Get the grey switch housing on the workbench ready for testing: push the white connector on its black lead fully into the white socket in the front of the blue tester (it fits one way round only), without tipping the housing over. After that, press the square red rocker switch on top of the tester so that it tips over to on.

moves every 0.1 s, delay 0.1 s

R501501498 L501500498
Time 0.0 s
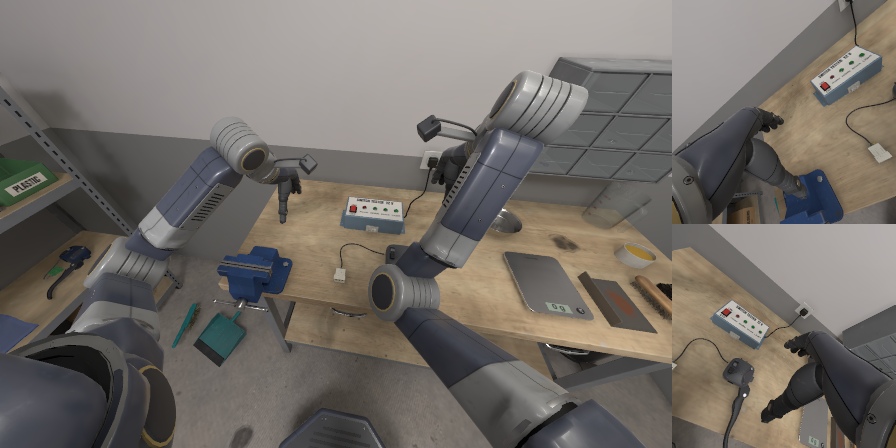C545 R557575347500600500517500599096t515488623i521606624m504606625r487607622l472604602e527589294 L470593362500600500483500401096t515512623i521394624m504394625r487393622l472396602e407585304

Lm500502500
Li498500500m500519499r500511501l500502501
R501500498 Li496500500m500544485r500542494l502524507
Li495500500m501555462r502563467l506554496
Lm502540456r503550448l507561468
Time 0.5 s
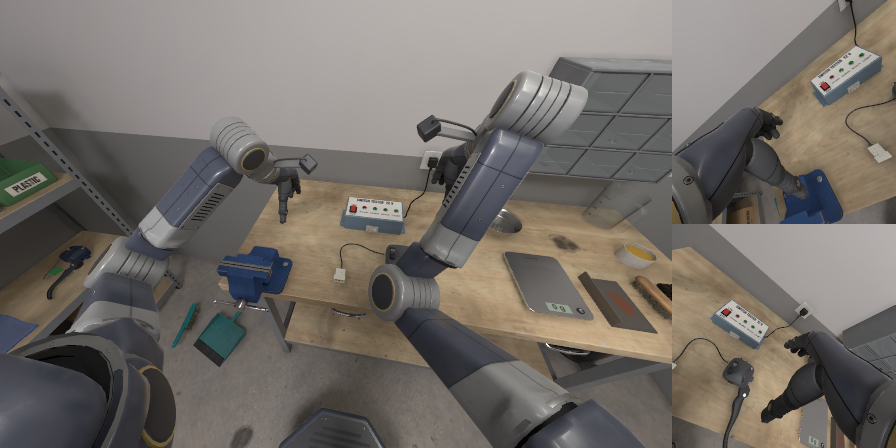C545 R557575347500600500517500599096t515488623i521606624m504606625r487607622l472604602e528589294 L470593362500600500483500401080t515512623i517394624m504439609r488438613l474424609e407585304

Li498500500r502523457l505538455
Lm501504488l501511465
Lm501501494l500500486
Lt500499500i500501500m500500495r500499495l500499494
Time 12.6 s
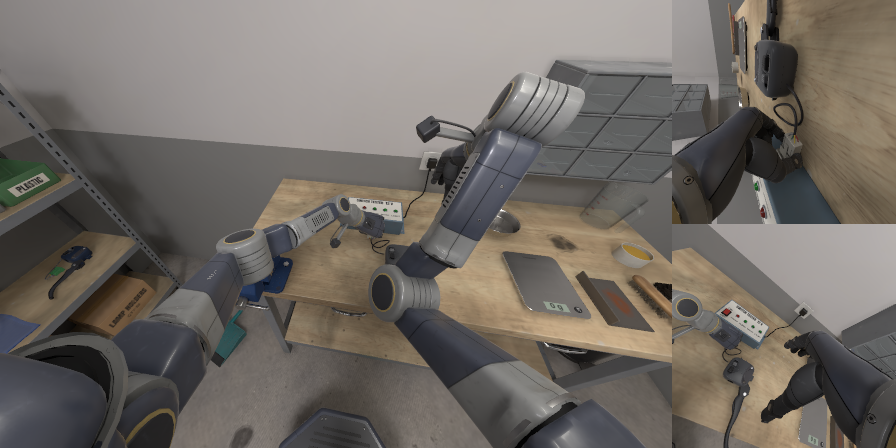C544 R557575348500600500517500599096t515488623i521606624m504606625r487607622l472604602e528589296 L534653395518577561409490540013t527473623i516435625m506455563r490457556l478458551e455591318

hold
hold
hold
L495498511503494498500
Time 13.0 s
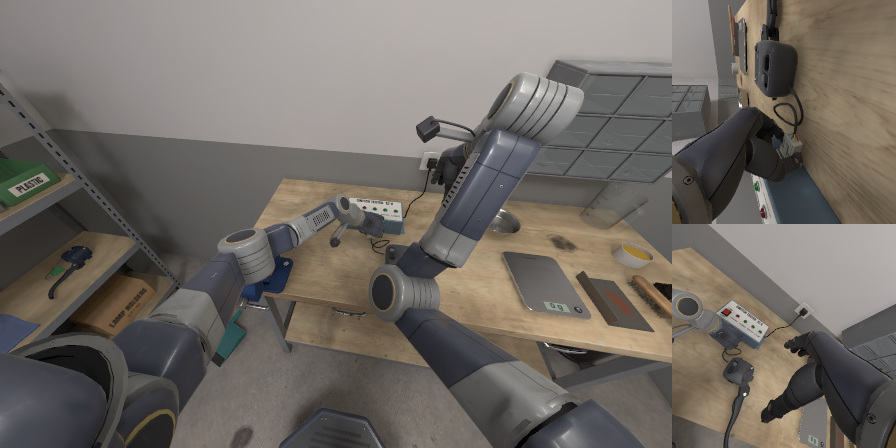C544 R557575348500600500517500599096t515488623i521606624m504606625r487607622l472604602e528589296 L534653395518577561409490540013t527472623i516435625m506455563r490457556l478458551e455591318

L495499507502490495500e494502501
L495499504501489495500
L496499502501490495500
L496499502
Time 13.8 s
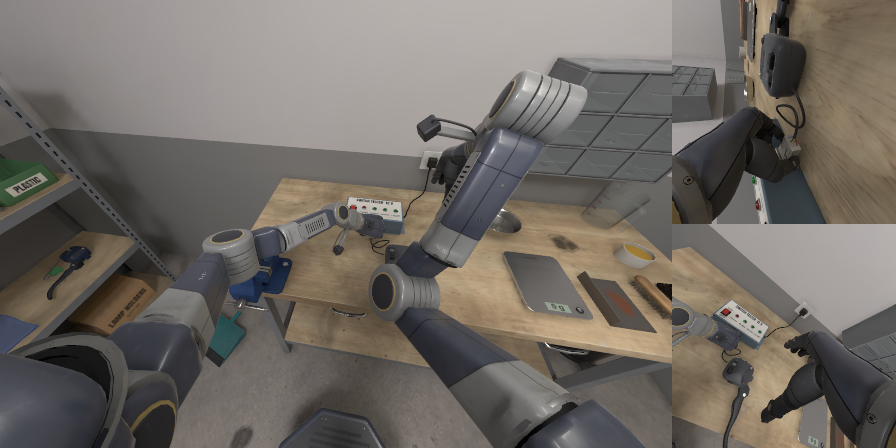C545 R557575347500600500517500599096t515488623i521606624m504606625r487607622l472604602e527589295 L533653393515576563404497527014t521474624i515435625m506455563r490457556l478458551e447591317

L496498503t499492498i501509498
L496498502t500501500i500499500
L496498501t500502500i500498500
L496499500t500504500i500498500
L496499499t500505500i500498500
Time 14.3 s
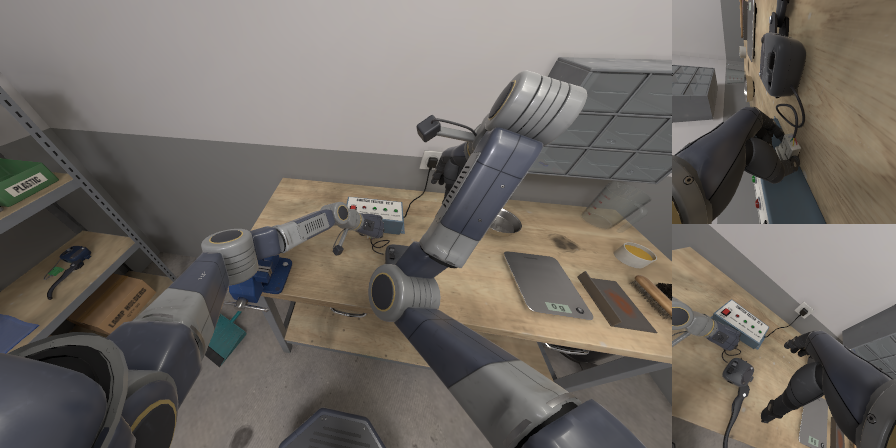C545 R557575347500600500517500599096t515488623i521606624m504606625r487607622l472604602e527589294 L532653392515576563404497527017t521475624i515431626m506455563r490457556l478458551e446591316

L496498498t497512500i500488499m500501505r500502503l501502502
Lt496515501i500481499m500502507r500501503l500501503
Lt496511501i501482499m500502508r500502506l501502506
R500500498 Lt497506500i500493500m500500506r500501504l500500504
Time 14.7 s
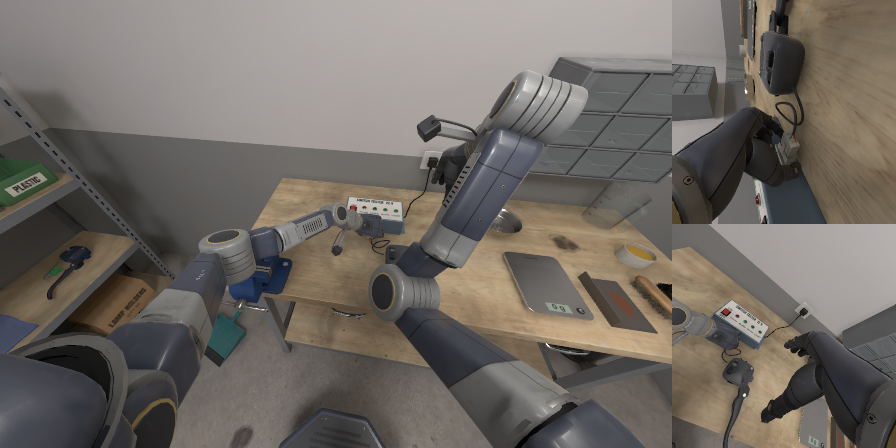C545 R557575347500600500517500599096t515488623i521606624m504606625r487607622l472604602e527589294 L531653392515576564404497526037t518489624i515416625m506457569r490458559l478460553e445591316

Li500501500m500499504l500500502
Lr500500502l500500502
R500500498 Lt499500500i500502500r500500502
L498495497m500500501r500500502
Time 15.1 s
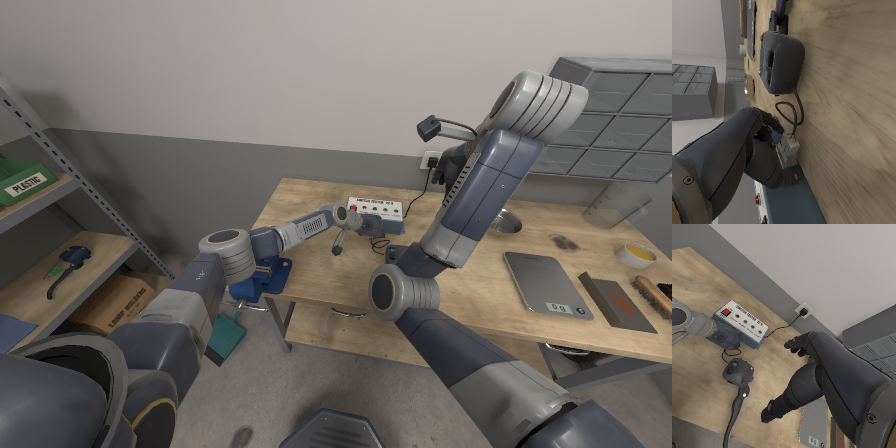C545 R557575347500600500517500599096t515488623i521606624m504606625r487607622l472604602e527589294 L532653392515576564404497526042t516492624i515414625m506456573r490459563l478460558e445591316

L498487496r500500502l501500501
L495478497500498499500
L491470499498496498500
L486467502497495498500r500501501l500501501e492481505
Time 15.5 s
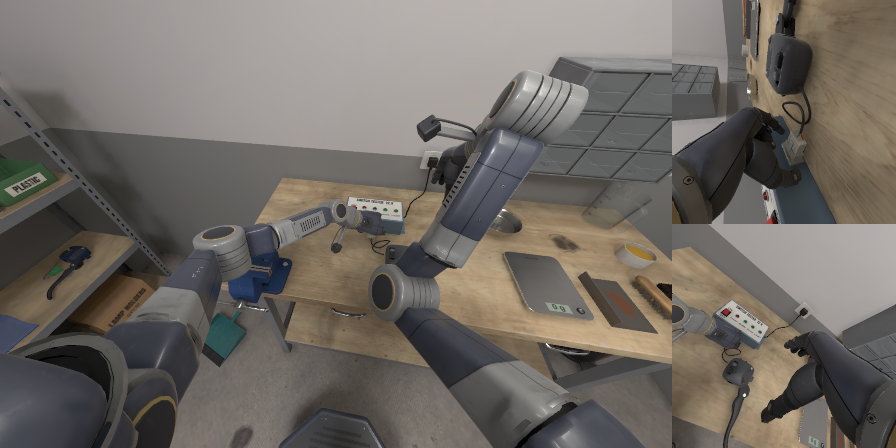C545 R557575347500600500517500599096t515488623i521606624m504606625r487607622l472604602e527589294 L530646392514576563403498524042t515492624i515414625m506456574r490459565l479460559e440586317

L481469505495493497500e493482505
L477472510494490496500e494489502
L475477513494489495500e495495500
L473483515493489495500
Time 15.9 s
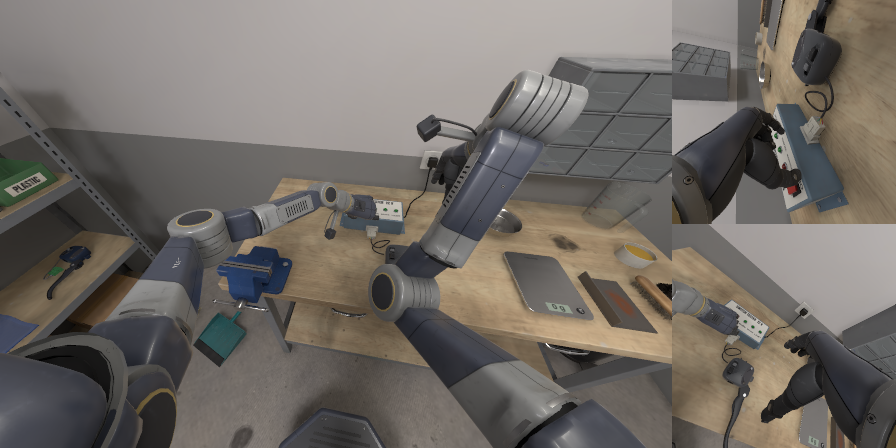C545 R557575347500600500517500599096t515488623i521606624m504606625r487607622l472604602e527589294 L521633396511580559401505512042t515492624i515414625m506456574r490460566l478461560e433579318

L472488518493488494500
L474496519494488494500
L478505519495490495500
L486510516496493496500
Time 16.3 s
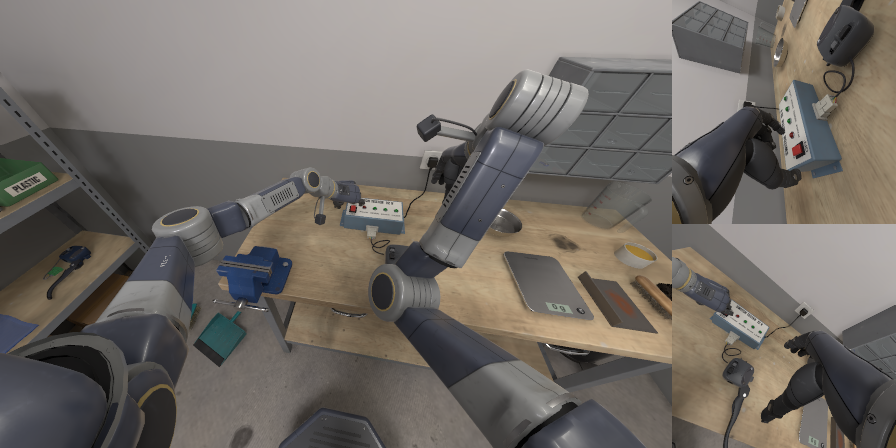C545 R557575347500600500517500599096t515488623i521606624m504606625r487607622l472604602e527589294 L509630406508585552401514493042t515492624i515414625m506456574r490460566l478461560e432580317

L494512511498495497500
L498512505
L499511500500498500500
L500509497500499500500
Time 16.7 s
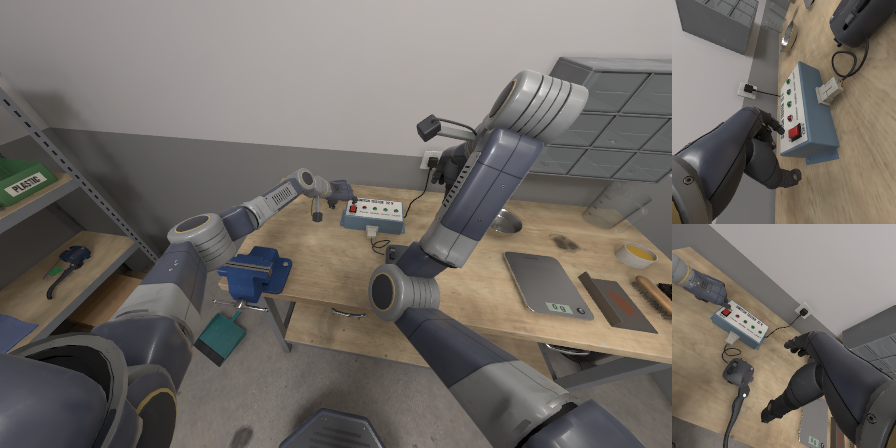C545 R557575347500600500517500599096t515488623i521606624m504606625r487607622l472604602e527589294 L506636411509587549402517487042t515492624i515414625m506456574r490460566l478461560e436584317

L500507496
L499507495
L499509496
L500509497
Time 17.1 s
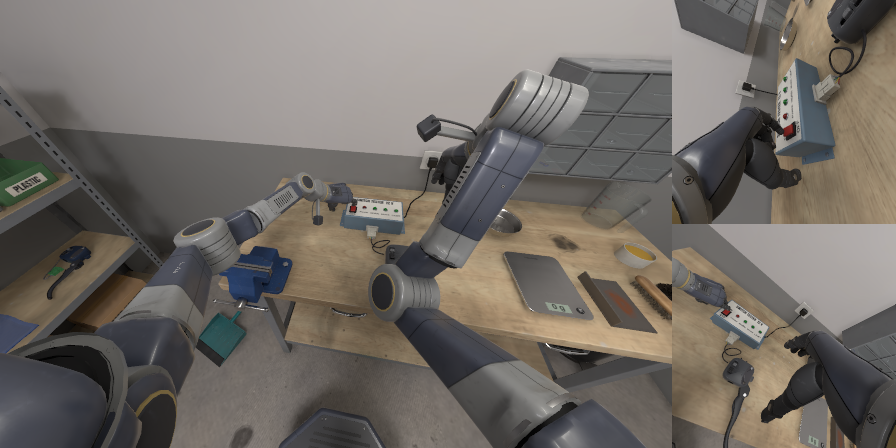C545 R557574347500600500517500599096t515488623i521606624m504606625r487607622l472604602e528589295 L506638412510586550403519486042t515492624i513413625m506456574r490460566l478461560e437586318

Li502503501
hold
Li503504501
hold
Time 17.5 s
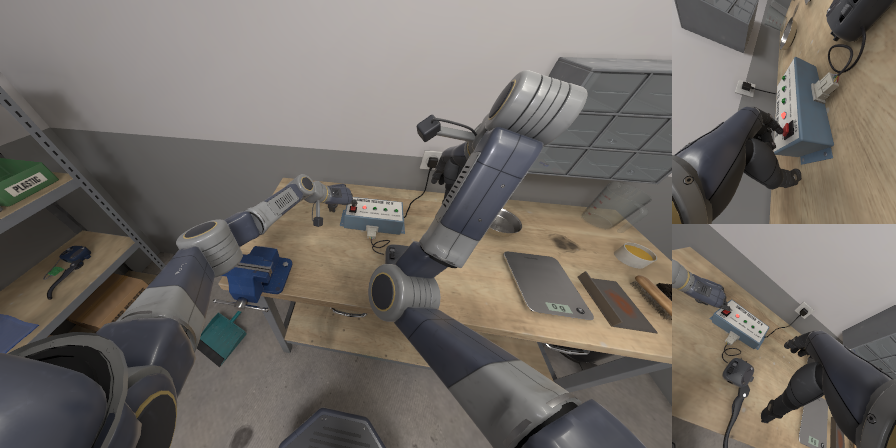C545 R557575347500600500517500599096t515488623i521606624m504606625r487607622l472604602e527589294 L506639412510586550403519486043t515492624i513412625m506456574r490460566l478461560e438586317

L499500495t500509500i504495501
L499492494t500518500i505486501e507491504
L498479492t500519499i505481498e499485504
L495464490i502485496e491481503
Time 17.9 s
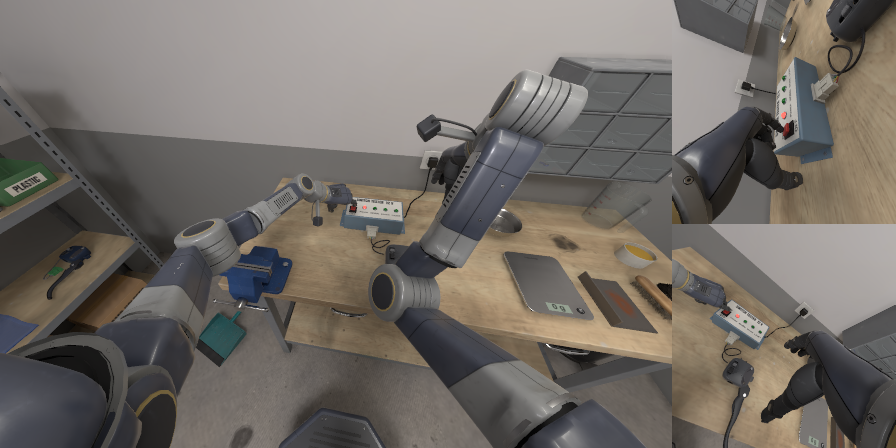C545 R557575347500600500517500599096t515488623i521606624m504606625r487607622l472604602e527589294 L506637411509587549403518486061t515505625i517402626m506456574r490460566l478461560e434582317

L492461484i498495498e485482501
L488465478i497501500e478482497
L486472475e477484495
L485479475i499498499e478487493
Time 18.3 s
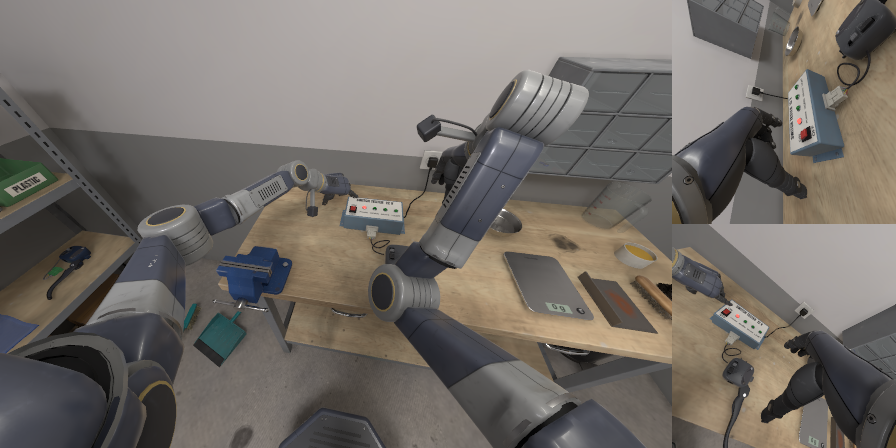C545 R557575347500600500517500599096t515488623i521606624m504606625r487607622l472604602e527589294 L502622404508586550402517486071t515512623i516396624m506456574r490460566l478461560e420573315

L487486477500500500500e483493493
L490491481
L494495487
hold
